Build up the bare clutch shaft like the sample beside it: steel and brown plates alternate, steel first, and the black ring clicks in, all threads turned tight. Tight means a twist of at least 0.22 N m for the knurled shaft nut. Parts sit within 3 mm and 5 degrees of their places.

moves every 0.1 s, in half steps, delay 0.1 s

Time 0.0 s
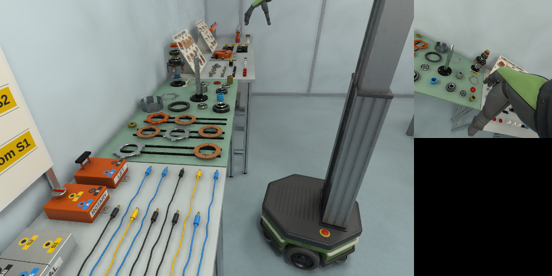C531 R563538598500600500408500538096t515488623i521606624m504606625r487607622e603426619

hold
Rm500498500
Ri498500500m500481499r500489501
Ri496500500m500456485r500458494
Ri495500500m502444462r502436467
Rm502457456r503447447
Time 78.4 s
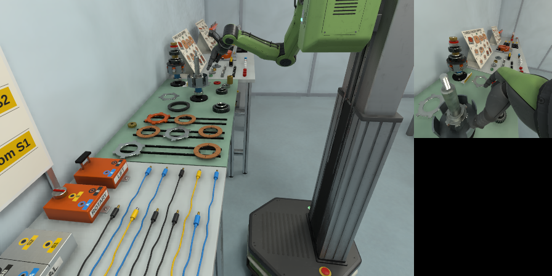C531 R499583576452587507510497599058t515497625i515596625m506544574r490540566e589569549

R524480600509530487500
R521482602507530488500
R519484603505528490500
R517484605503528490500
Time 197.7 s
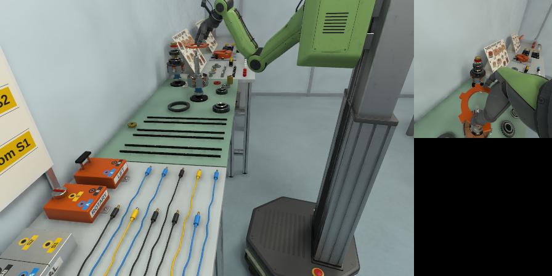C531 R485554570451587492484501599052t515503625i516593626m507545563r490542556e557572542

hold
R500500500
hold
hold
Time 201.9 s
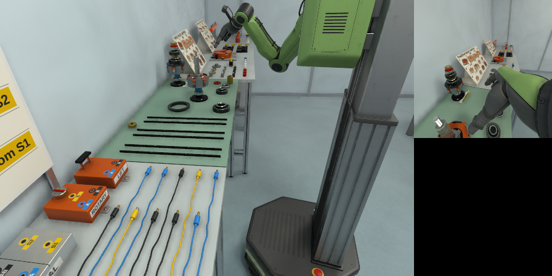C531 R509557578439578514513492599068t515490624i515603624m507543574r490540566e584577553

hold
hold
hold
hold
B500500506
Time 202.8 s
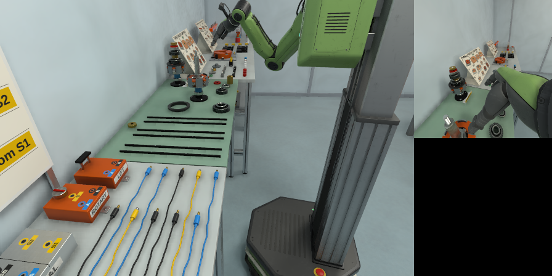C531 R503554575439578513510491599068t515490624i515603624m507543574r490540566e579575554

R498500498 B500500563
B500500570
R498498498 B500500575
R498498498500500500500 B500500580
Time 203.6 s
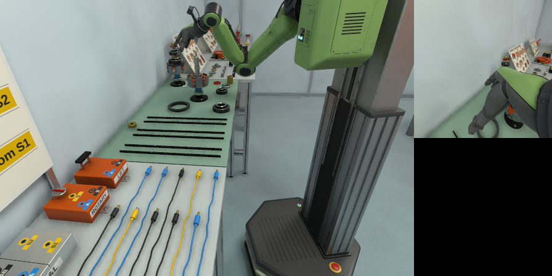C531 R461554523439578487469491595068t515490624i515603624m507543574r490540566e540575536

B500500570
B500500562
R502500500 B500500553
B500500542
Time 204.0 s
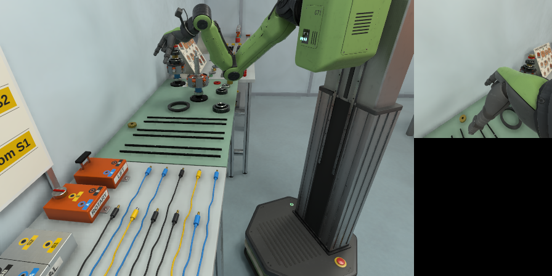C531 R450554497442578477453491588068t515490624i515603624m507543574r490540566e524575522

B500500531
B500500518
R500500502
hold
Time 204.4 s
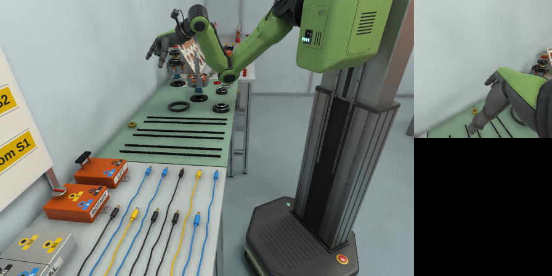C531 R447554482445578471445491583068t515490624i515603624m507543574r490540566e518575514

hold
hold
hold
R507516512500504498500
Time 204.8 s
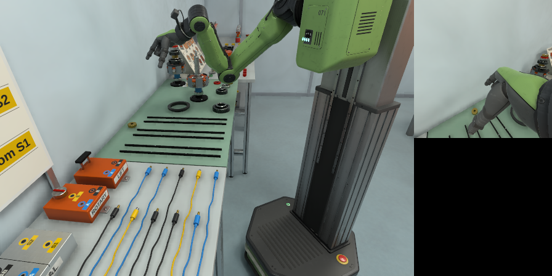C531 R447554483445578472445491583068t515490624i515603624m507543574r490540566e518575514

R514536531502510498500
R525556550502516498500
R532568560502520496500
R538574565504522496500
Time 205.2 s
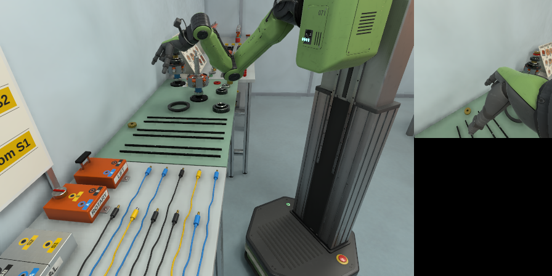C531 R449561489444579476450491586068t515490624i515603624m507543574r490540566e523575521

R538576565504522496500
R538576565502522496500
R538578567500524496500
R536578566498524498500
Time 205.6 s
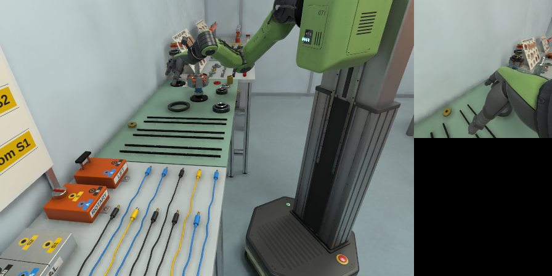C531 R458578504443581487466490593068t515490624i515603624m507543574r490540566e537571537

R532580568498524498500
R526578570496526500500
R522578570494526500500
R517578571494526502500
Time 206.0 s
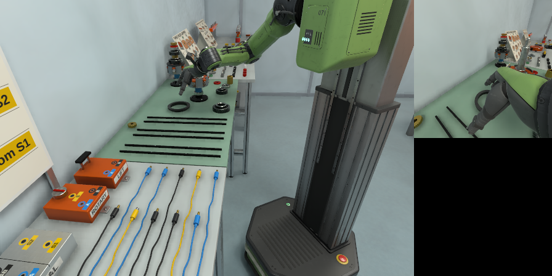C531 R464595519442581496483493598068t515490624i515603624m507543574r490540566e546564548

R512574567494524502500
R502560554496516500500
R496542536498508500500
R495522518
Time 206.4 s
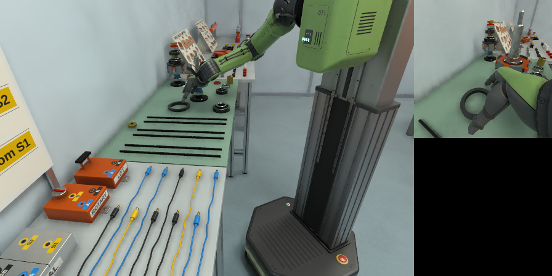C531 R466608531441581501496496600068t515490624i515603624m507543574r490540566e551562551

hold
R500500500500500500500
hold
R498502500
R485514511500498500500
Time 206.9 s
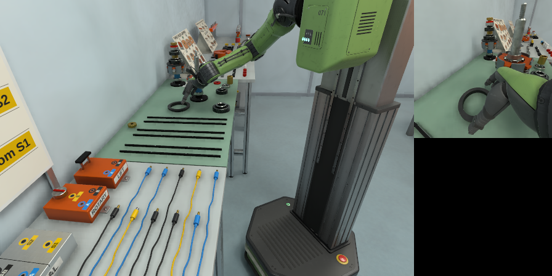C531 R465610533441581501497497600068t515490624i515603624m507543574r490540566e552562551

R473530520498494498500
R470540524498494498500
R473544522496496498500
R481536515496496498500
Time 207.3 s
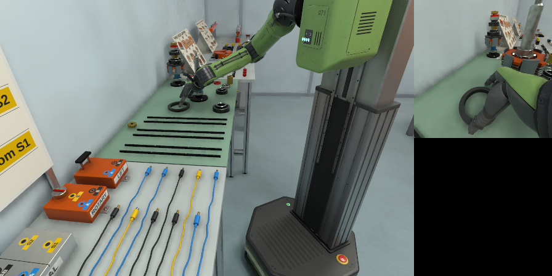C531 R460617537442581498494498600068t515490624i515603624m507543574r490540566e552564550

R490526507
R496512502
R500504502500500500500
hold
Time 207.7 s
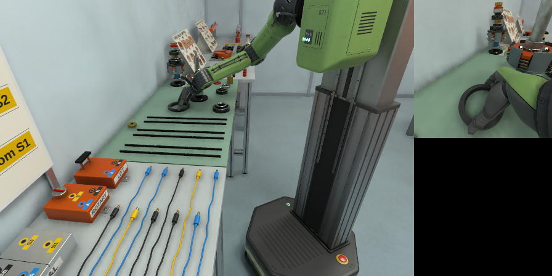C531 R458621538443582496492500600069t515489624i515604624m507543574r490540566e552566548

hold
Rt499507501i499496501
Ri500495501
Rt500508501
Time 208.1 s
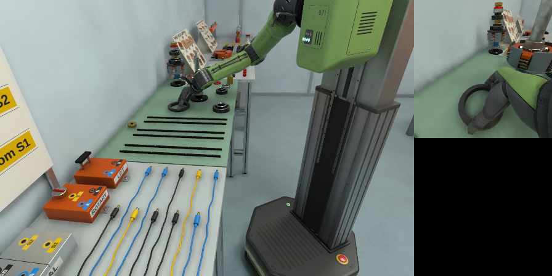C531 R458621538443582496492500600069t516490624i515603625m507543574r490540566e552566548

Rt499505501i500494501
Rt499511502i500489502m500500499r500500499
Rt499518502i500481503m500500497r500500497
Rt499524502i500476503
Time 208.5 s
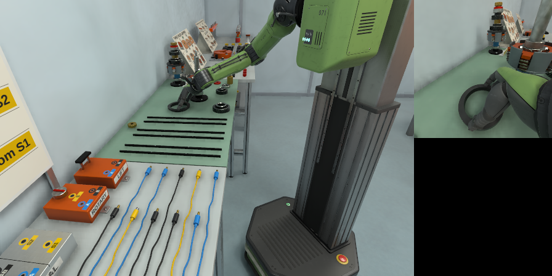C531 R458621538443582496492500600061t517495625i516599625m507543574r490540565e552566548

Rt499522501m500500497r500500497
Rm500500497r500500497
Rm500500497
Rm500500497r500500497
R500500500
R498482496502502502500m500500497r500501497
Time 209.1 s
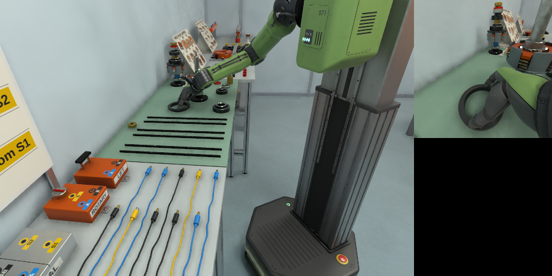C531 R458621538443582496493500600060t517496625i516599626m507543568r490540560e552566548

R497460488504504502500
R492436465506500502500
R490422441506494500500m500501497r500501498
R485422423504488498500
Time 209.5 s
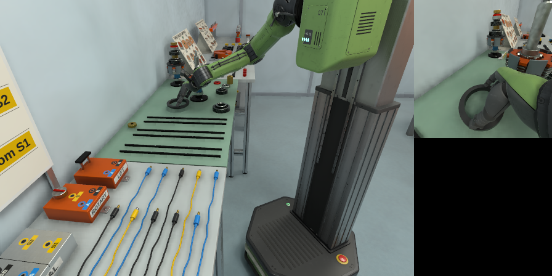C531 R458614536442581498494497600060t515496625i515599626m507543566r490541557e550565548

R483428415500484494500
R482434413500480494500
R480438411498478494500
R478442408496474494500
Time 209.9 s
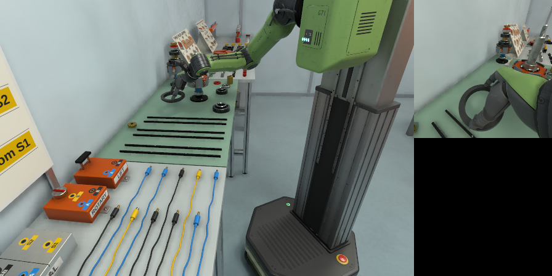C531 R454599519445583494483496598060t515496625i515599626m507544563r490542556e543570542

R478444406496472494500
R476446404496470494500
R474448404494470496500
R472450404494468498500
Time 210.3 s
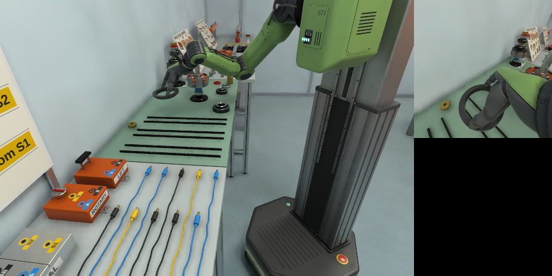C531 R450587500451585482464500593060t515496625i515599626m507544563r490542556e535578528

R470450404496466498500
R470450404496466500500
R470450402496466500500
R472452402496466502500
